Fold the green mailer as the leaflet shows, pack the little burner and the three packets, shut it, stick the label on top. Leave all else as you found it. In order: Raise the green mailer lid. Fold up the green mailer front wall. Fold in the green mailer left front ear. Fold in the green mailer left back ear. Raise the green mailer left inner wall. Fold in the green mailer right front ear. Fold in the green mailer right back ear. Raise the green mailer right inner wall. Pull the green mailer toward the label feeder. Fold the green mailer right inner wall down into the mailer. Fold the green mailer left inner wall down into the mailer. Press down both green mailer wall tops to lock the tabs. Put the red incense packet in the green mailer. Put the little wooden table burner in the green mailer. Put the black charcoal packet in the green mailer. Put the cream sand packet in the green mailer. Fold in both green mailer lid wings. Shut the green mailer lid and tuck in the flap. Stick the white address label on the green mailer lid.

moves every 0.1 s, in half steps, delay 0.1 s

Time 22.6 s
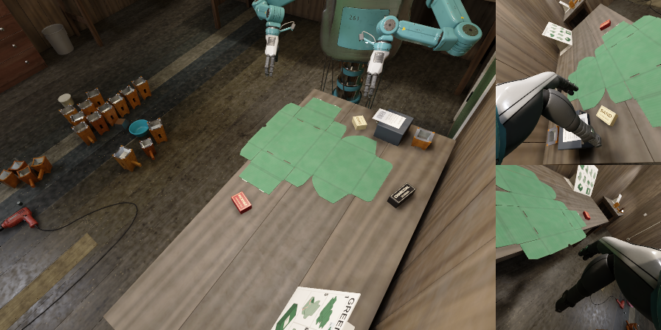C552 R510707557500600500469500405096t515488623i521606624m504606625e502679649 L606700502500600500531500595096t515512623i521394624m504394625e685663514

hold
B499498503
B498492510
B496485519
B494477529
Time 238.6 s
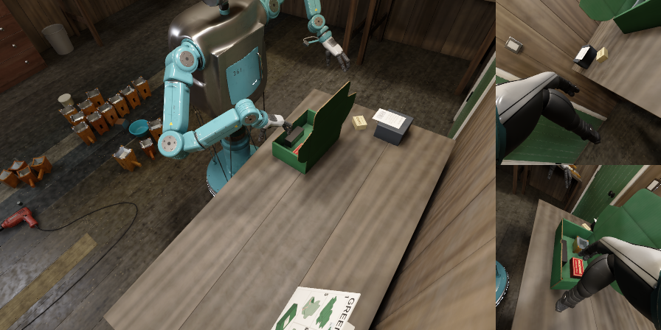C552 R508716457498599511593498537096t515488623i521605625m504606625e421690423 L589722563525597493442521579094t515508624i521399626m504398625e549629636

R532498530502480500500 L520496400500520502500
R531498527500480500500 L520494402500518502500
R529500527500482500500 L521494406500518500500
R527500524502484500500 L520494416500516500500
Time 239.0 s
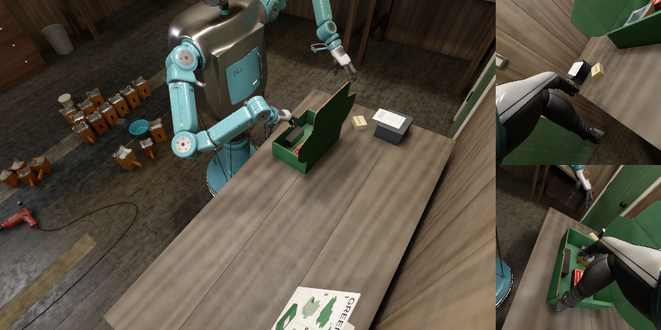C552 R514716462496599511587498548096t515488623i521605625m504606625e429692424 L593721545522597490452519585094t515508624i521399626m504398625e557638631

R526500522502484500500 L519494424500516502500e502640490
R524498522500484498500 L516494426499518504500e507626467
R527498524500484498500 L517494412501524506500e520612435
R531500527502482500500 L521498402504526509500
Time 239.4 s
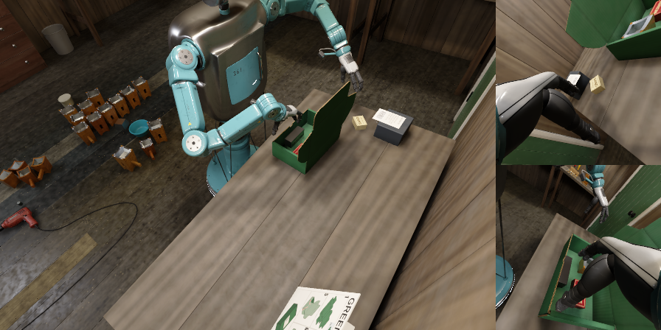C552 R520716468495599512580497560096t515488623i521605625m504606625e440692426 L597720526517598488464517592094t515508624i521399626m504398625e561670623

R533500528502480500500 L523498396504528511500
R532500530502478500500 L523498395504530511500
R532498530502480500500 L523498396504530511500
R531500527502482500500 L522498400504526511500
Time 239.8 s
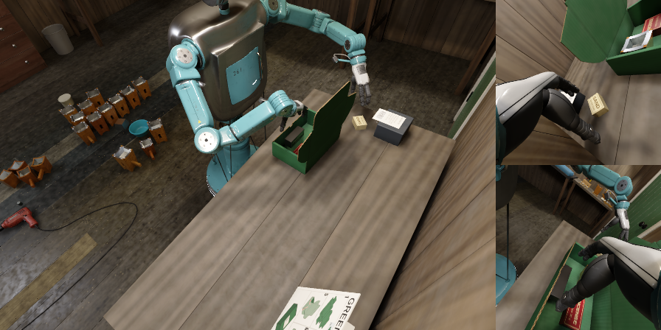C552 R527716474492599512570497571096t515488623i521605625m504606625e451692430 L602720504505599489484512598094t515508624i521399626m504398625e568683597

R520500519500488500500 L514498436503516507500
R508500508 L505498477500506502500
hold
hold
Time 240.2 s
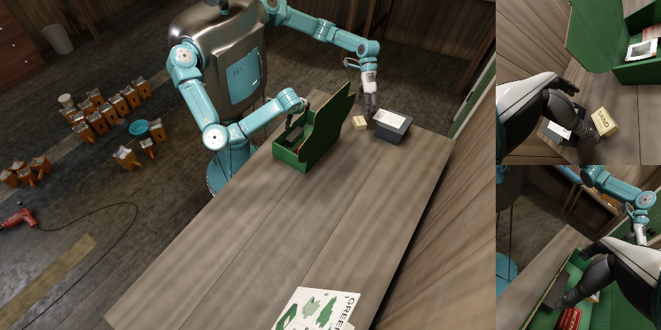C552 R529716477491599511566497575096t515488623i521605625m504606625e455691431 L603720495501599490491510599094t515508624i521399626m504398625e570684587

R500500498
hold
R500500498
R501500496 L500500500
hold
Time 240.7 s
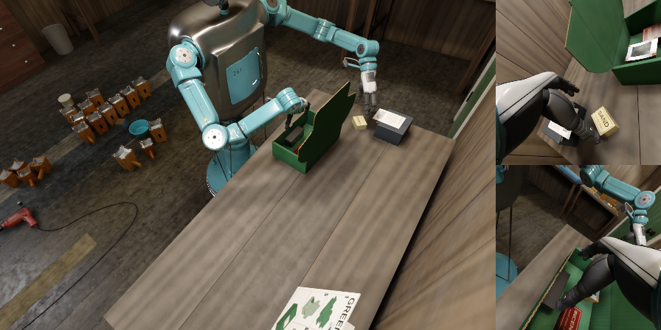C552 R529716476492599512566497575096t515488623i521605625m504606625e455691431 L604720495501599489490511599094t515508624i521399626m504398625e570684587

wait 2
Rt500499500i500502499
Rt501494498i500508497m500504498
Rt500486493i500516492m500512493
Rt500480488i500524485m500516490
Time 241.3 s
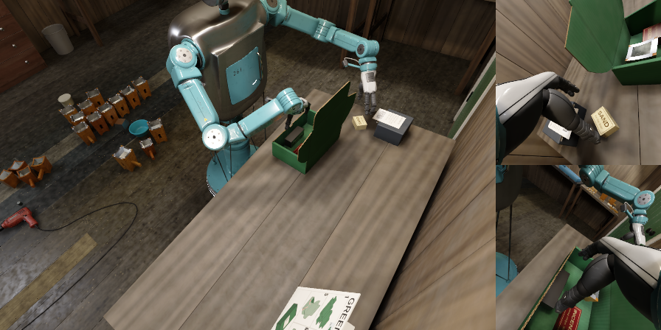C552 R530716476492599512566497575096t515485622i521607624m504608624e455691431 L604720495501599489490511599094t515508624i521399626m504398625e570684587

Rt500481486i500518487m501516488
Rt501488489i500513488
Ri500503494m500509492
Rt498498497i500503495
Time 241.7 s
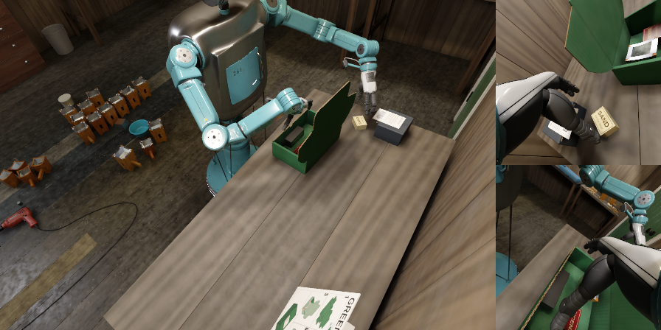C552 R530716476492599512566497575096t516465608i521627610m504625612e455691431 L604720495501599489490511599094t515508624i521399626m504398625e570684587

Rt499500499m500504497
R500508500t500504504i500498502m500497503
R500526500t501502502i500498502m500499501
R500540500500502500500t500501501i500499501m500499501
